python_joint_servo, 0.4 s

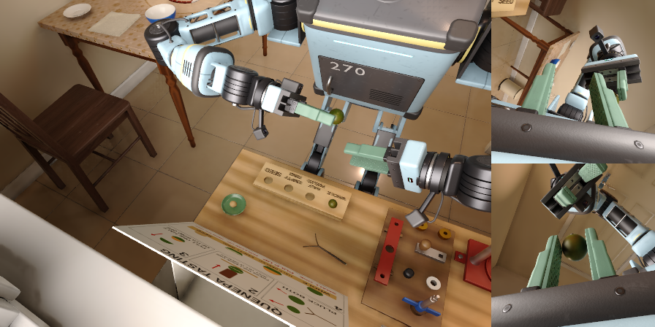R joints 105 56 -79 132 142 -11 80, 399 -14 313, 9 100 -2, -73 5 -68, 28. L joints 112 56 -85 119 145 -37 44, 421 51 261, -11 -95 -29, 27 -31 91, 40. Torso joints 386. Base. Camera 828 74 743, -50 -34 -80, -47 88 -8
right.servo_j([1.830, 0.971, -1.373, 2.305, 2.474, -0.200, 1.397])
right.gripper.move(0.028)
left.servo_j([1.952, 0.971, -1.480, 2.082, 2.539, -0.654, 0.776])
left.gripper.move(0.040)
torso.move(0.386)
base.move(0.000, 0.000, 0.000)

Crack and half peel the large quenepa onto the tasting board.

right.servo_j([1.801, 0.973, -1.340, 2.321, 2.430, -0.188, 1.491])
right.gripper.move(0.024)
left.servo_j([1.705, 0.982, -1.192, 2.187, 2.643, -0.562, 1.198])
